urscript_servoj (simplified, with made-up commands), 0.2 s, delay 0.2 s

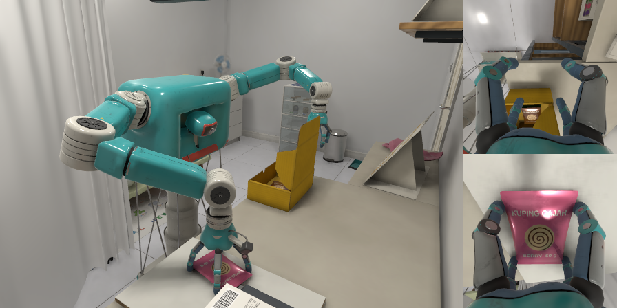R joints 69 72 -80 95 -91 71 6, 474 -384 823, 0 0 -100, -85 -53 0, 126, tips 0 -71 123, 69 0 124, 0 69 123, -70 0 123. L joints 97 80 -97 106 -77 74 87, 453 356 950, 2 0 -100, 71 71 2, 89, tips 0 51 123, 51 0 123, 0 -51 123, -51 0 123. Torso joints 405. Base. Camera 804 -855 1327, -51 79 -34, 84 55 2
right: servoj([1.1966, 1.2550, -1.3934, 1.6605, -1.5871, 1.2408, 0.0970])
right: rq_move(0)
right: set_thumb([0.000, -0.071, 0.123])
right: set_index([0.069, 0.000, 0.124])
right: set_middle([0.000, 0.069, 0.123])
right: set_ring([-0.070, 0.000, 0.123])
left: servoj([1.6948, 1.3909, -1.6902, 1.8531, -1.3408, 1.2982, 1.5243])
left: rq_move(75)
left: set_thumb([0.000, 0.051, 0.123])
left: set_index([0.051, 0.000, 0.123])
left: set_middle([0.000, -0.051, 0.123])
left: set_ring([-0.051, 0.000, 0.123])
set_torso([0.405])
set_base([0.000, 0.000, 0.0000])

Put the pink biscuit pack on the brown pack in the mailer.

right: servoj([1.2375, 1.2960, -1.3685, 1.7284, -1.5541, 1.2939, 0.1507])
right: rq_move(29)
right: set_thumb([0.000, -0.063, 0.125])
right: set_index([0.053, -0.002, 0.128])
right: set_middle([-0.002, 0.050, 0.127])
right: set_ring([-0.048, -0.002, 0.127])
left: set_index([0.051, 0.000, 0.124])
left: set_middle([0.000, -0.051, 0.124])
left: set_ring([-0.052, 0.000, 0.123])
set_base([0.000, 0.000, -0.0003])
